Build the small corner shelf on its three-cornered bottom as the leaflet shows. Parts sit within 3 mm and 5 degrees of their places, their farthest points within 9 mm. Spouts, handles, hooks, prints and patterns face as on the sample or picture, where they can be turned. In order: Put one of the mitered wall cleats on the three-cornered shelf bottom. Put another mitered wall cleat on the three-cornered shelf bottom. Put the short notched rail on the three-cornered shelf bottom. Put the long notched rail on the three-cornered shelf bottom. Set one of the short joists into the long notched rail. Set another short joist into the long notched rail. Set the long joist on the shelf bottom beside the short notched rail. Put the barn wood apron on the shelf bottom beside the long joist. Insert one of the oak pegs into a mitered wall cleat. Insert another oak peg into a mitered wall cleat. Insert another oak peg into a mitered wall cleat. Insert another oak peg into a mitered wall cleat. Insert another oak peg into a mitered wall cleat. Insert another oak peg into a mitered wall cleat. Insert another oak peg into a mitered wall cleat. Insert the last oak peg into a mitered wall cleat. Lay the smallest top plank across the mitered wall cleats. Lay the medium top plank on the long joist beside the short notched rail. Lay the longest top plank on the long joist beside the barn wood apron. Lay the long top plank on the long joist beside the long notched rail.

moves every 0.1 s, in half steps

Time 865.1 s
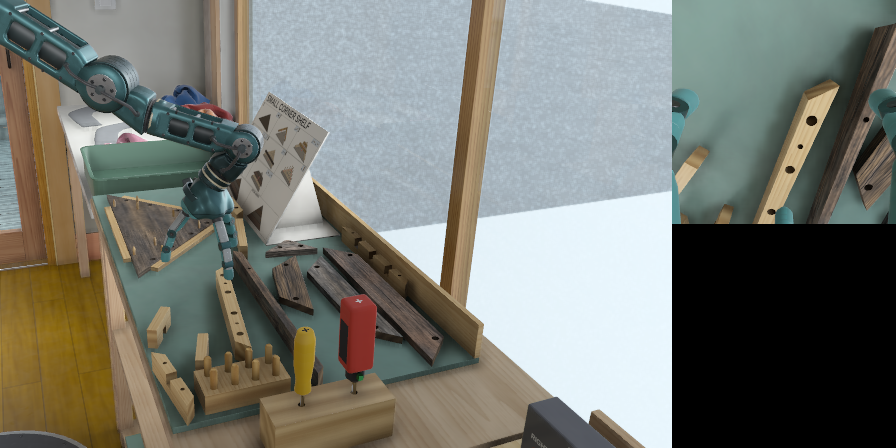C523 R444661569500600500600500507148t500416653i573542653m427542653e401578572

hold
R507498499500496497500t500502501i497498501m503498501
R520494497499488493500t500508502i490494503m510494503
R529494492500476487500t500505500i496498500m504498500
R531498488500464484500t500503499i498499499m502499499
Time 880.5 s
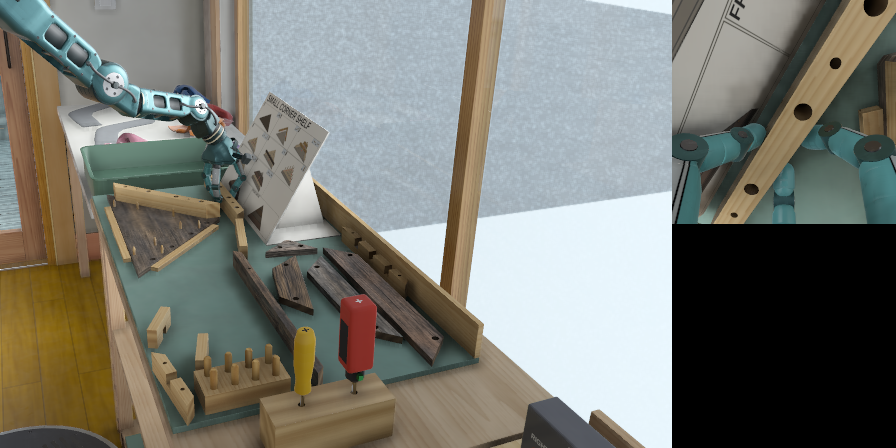C523 R432675691500600500408500460032t500474652i520511651m480512651e377592638

Ri493495498
Ri493495497
hold
R501496502i493495497m505496498
R501484502i494495497m505495498
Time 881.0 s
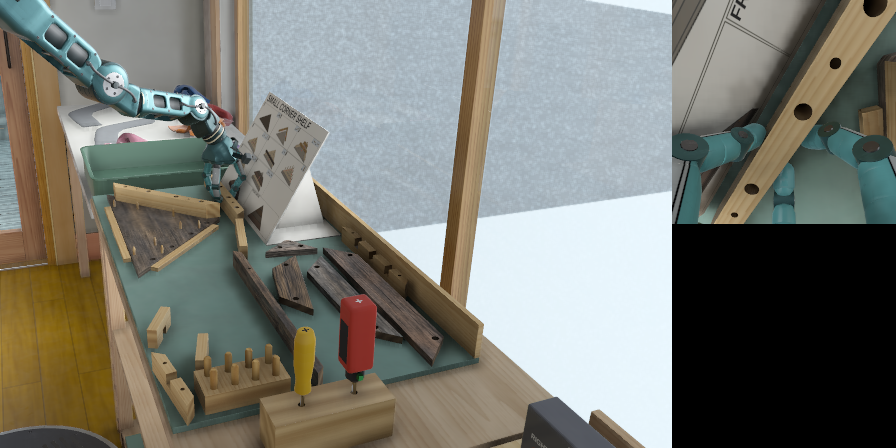C523 R432675692500600500408500460031t500474652i520511651m480512651e377592638

R503466498i494494497m505495498
R508446481501506502500i494494497m505495498
R515428465501512502500i494494497m505495498
R524416440502518503500i494494497m505495498
R532412421502522503500i494494497m505495497
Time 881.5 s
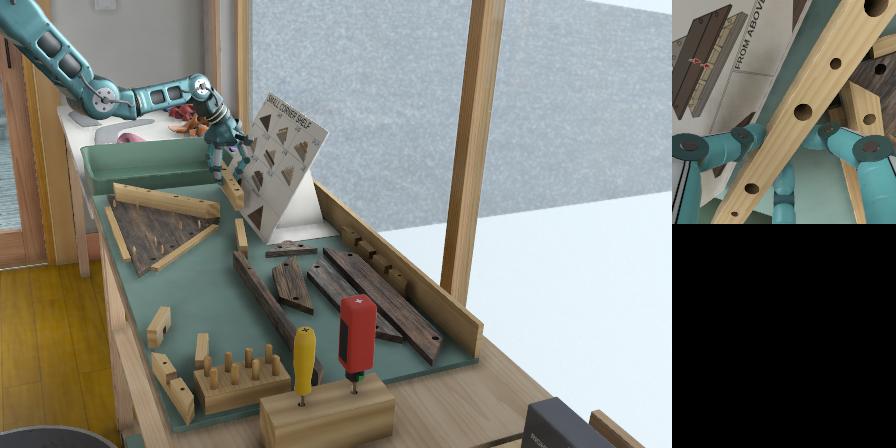C523 R436658683499600502405500468031t500474652i520511651m480512651e374598630

R536428410504526505500i494494497m505494497
R536450413504526505500t500510496i495493497m504494497
R528470432502520503500i495493497m504494498
R520482454501514502500i495493497m504494498
R510492477t500509497i495493497m504494498
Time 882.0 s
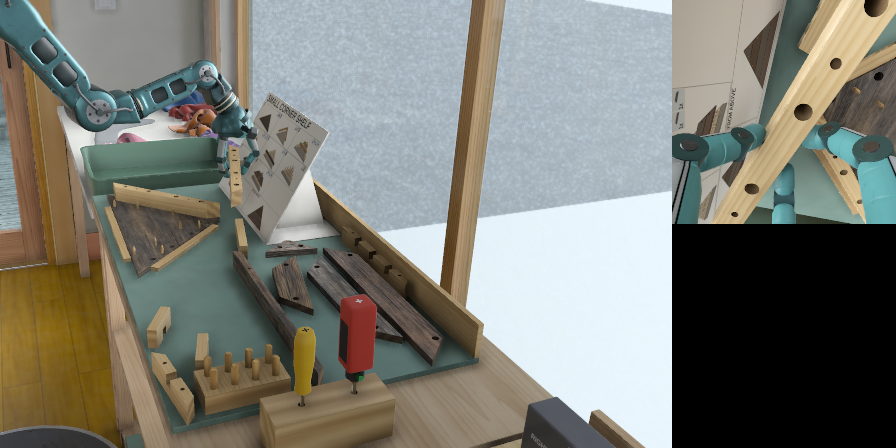C523 R443648666497600505401498486031t500474652i520511651m480512651e375602621

Ri495493497m504494498
R500500500498500501500i495493497m504494498
Rt500510496i495493497m504494498
Ri495493497m504494498
Ri496493497m503494497
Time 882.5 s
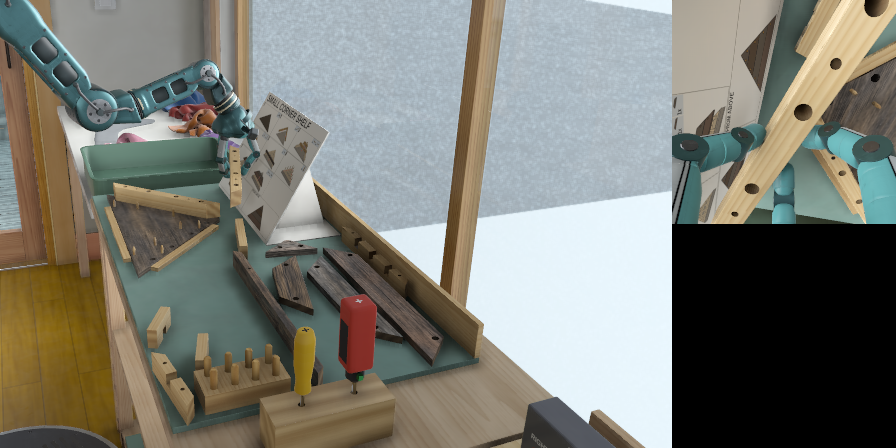C523 R443648665497600505401497486031t500475652i520511651m480512651e376602621

R500498500t500509497i496493498m503494498 B496500506
Ri496493498m503494498 B488500517
Ri496493497m503494498 B479499532
R494496499t500510496i496492497m503494498 B471499544
R492494499i496492497m503494498 B463498554
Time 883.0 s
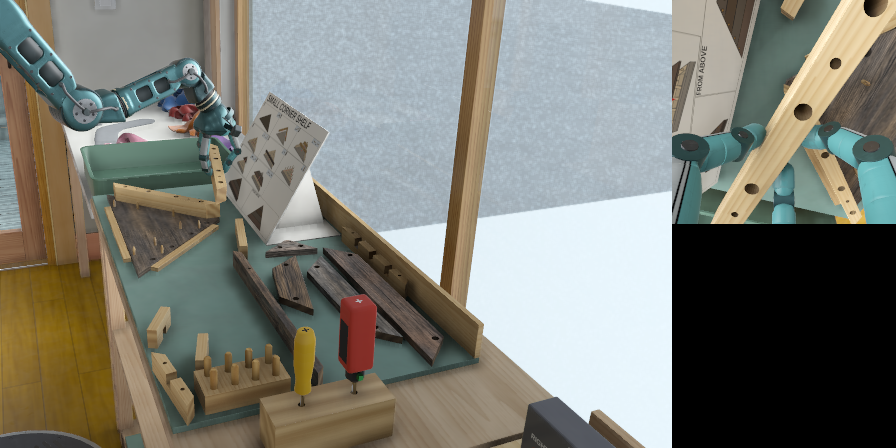C523 R428649670496600504403497476031t500475652i520511651m480512651e367602619

Ri496492497m503494498 B456498562
R496496498502500499500t500509496i496492497m503494498 B451497571
Ri496492497m503493498 B449496576
Ri496492497m502493498 B447496580
Ri497492498m502493499 B445496580
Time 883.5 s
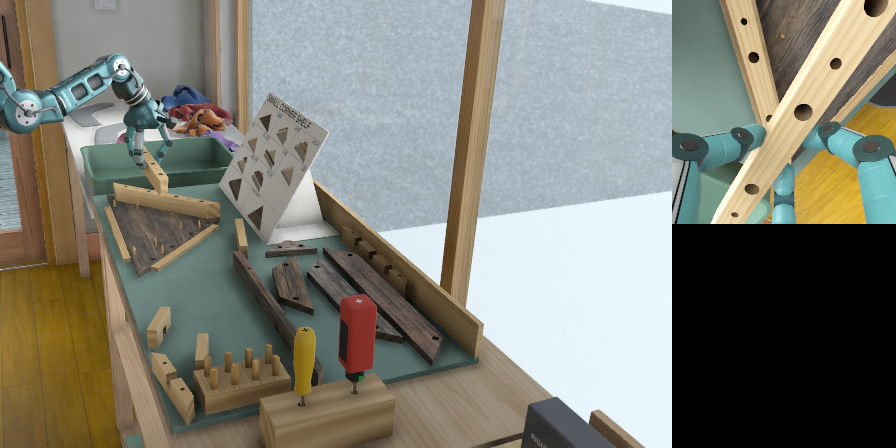C523 R388648674496600504411498454031t500475652i520511651m480512651e339602610

Ri497492498m502493499 B446496579
Ri497492498m502493499 B448496577
Ri496492498m502493498 B452497570
Ri496492498m502493498 B457497562
R504502502t500510496i496492497m502493497 B464498554
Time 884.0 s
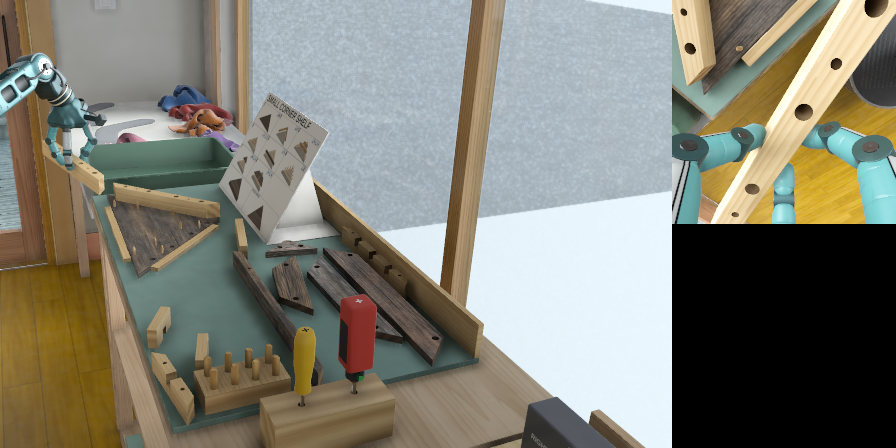C523 R341648666495600503428498431032t500475652i520512652m479512652e314602592

Ri496492497m502493498 B471498543
R504502505t500509497i496492497m502493498 B479499530
Ri497492497m502493498 B488499517
R505500503i497492497m502493498 B494499505
R505502503t500510496i497492497m502493498 B494499493
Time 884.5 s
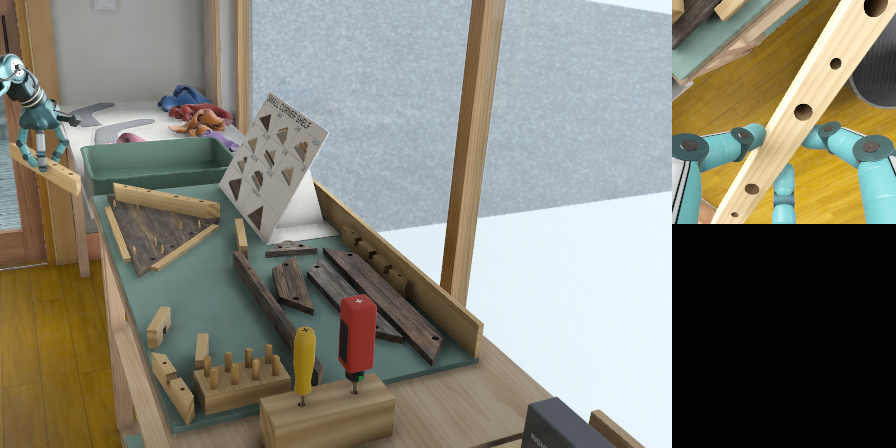C523 R330648661495600502433498426032t500475652i520512651m479512651e307602584

Ri497492497m502493498 B488500480
Ri497492498m502493498 B479500465
R501494492i497492498m502493498 B471501452
Ri497492498m502493498 B465501440
R503496490i496492497m502493498 B460502430
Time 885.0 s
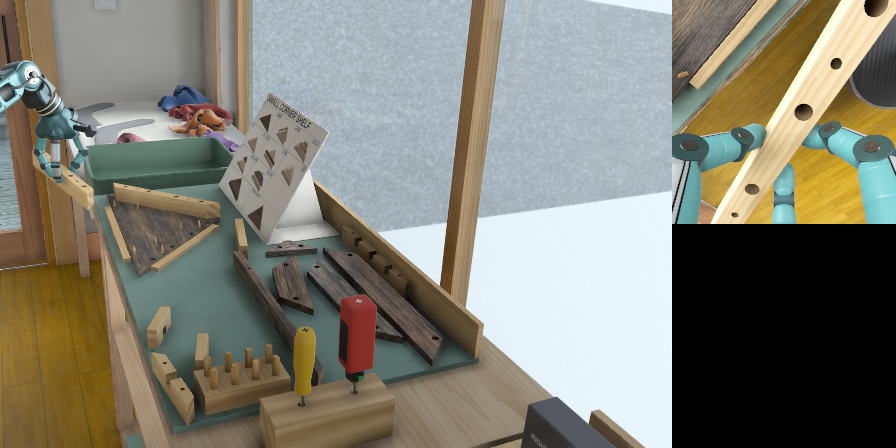C523 R348648642495600503423498436032t500475652i520512651m479512651e313602571

R500500497500502500500i496492497m502493498 B455503422
R501500502i496492497m502493498 B452504416
Ri496492498m502493499 B450504415
Ri497492498m502493499 B450504415
R498498497i497492498m502493499 B451504417
